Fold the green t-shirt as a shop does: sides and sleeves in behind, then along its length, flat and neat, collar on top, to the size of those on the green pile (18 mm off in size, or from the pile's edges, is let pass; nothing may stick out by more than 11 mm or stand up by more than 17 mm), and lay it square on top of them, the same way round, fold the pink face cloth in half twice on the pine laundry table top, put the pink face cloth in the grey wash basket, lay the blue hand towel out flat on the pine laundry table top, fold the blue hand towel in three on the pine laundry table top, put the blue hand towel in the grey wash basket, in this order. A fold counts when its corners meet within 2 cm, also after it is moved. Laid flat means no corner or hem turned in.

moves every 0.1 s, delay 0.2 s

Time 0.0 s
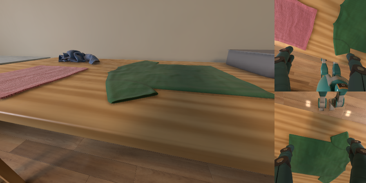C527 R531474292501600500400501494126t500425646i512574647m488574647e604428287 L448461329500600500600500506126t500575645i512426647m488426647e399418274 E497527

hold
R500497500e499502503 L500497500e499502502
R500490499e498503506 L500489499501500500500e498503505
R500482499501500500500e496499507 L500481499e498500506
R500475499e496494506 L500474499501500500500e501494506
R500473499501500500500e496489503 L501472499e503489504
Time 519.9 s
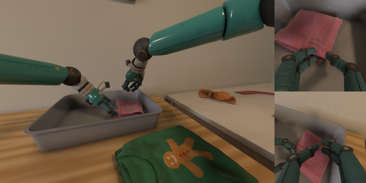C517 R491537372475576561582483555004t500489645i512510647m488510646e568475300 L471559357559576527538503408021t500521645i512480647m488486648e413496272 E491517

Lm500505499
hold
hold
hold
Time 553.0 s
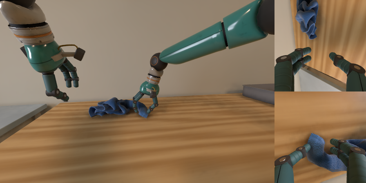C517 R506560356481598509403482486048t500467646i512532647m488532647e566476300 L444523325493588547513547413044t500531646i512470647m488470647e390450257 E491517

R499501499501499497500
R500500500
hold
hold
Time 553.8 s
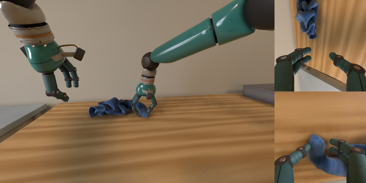C517 R506561356491599511401493485042t500470646i512529647m488529647e561475300 L444523325493588547513547413044t500531646i512470647m488470647e390450257 E491517

R500502500500500497500t500505500i500494500m500494500
Rt500505500i500494500m500494500
Rt500505500i500494500m500494500
Rt500505500i500494500m500494500
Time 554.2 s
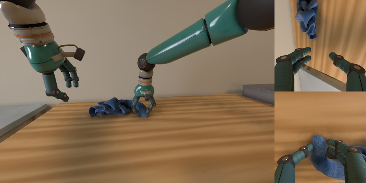C517 R507562356496599512401498485029t500476646i512522647m488522647e558476300 L444523325493588547513547413044t500531646i512470647m488470647e390450257 E491517

R501501500t500505500i500494500m500494500
Rt500505500i500494500m500494500
Rt500505500i500494500m500494500
Rt500505500i500494500m500494500
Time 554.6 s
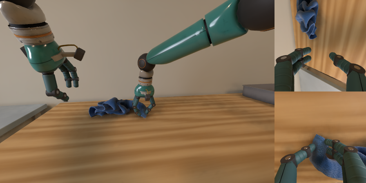C517 R507562356496599512401498485018t500481646i512516647m488516647e559476300 L444523325493588547513547413044t500531646i512470647m488470647e390450257 E491517

Rt500505500i500494500m500494500
Rt500505500i500494500m500494500
Rt500505500i500494500m500494500
R501500500t500505500i500494500m500494500
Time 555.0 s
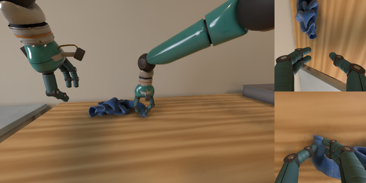C517 R507562356496599512401498485006t500486646i512510647m488510647e559476300 L444523325493588547513547413044t500531646i512470647m488470647e390450257 E491517

Rt500506499i500493499m500493499
Rt500502499i500492499m500492499
Rt500506497i500494497m500494497
Rt500512495i500490495m500491495
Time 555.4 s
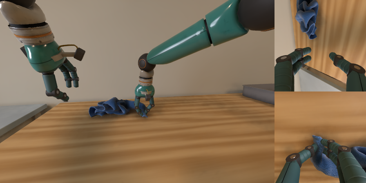C517 R507562356496599512401498485003t500486647i512507649m488506648e559476300 L444523325493588547513547413044t500531646i512470647m488470647e390450257 E491517

Rt500518493i500487494m500488494
Rt500518493i500487494m500487494
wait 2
R500496500501499500500
R499491499
R499485499502498499500
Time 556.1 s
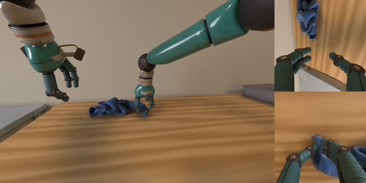C517 R507561356496599512401498484001t500488647i512507648m488506648e559475300 L444523325493588547513547413044t500531646i512470647m488470647e390450257 E491517

R498482498502497499500e503483500
R499479498502496499500
R498476498503496499500
R498474497503495499500
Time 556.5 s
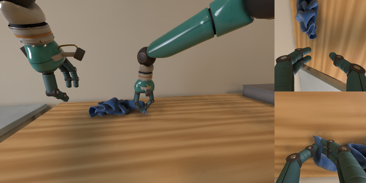C517 R506553355497599515402500479001t500488647i512507648m488506648e561469300 L444522325493588547513547413044t500531646i512470647m488470647e390450257 E491517

R498472497504494499500
R498472496504492498500
R498473495505491497500
R498473495505488496500e506477495
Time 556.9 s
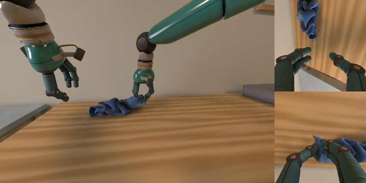C517 R506542354497598521404503471001t500488647i512507648m488506648e565461300 L444522325493588547513547413044t500531646i512470647m488470647e390450257 E491517

R498473495506486496500
R498475494506486496500
R498478494506486495500
R498478495506485495500
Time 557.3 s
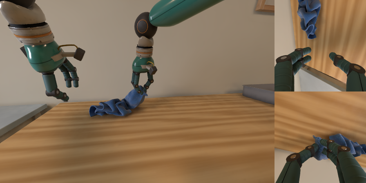C517 R505529352498595530414513451000t500489646i512506648m488506648e567452298 L444523325493588547513547413044t500531646i512470647m488470647e390450257 E491517

R498478495506485495500
R499479494506485495500
R499479494507486496500e508483493
R500479494506486496500e508483493
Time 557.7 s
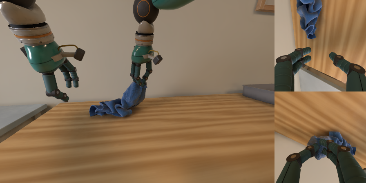C517 R504521350497593537427523436000t500489646i512505647m488506648e570445296 L444523325493588547513547413044t500531646i512470647m488470647e390450257 E491517

R500477494506486495500
R500477494507486495500
R500474494508487495500
R501474493508489494500
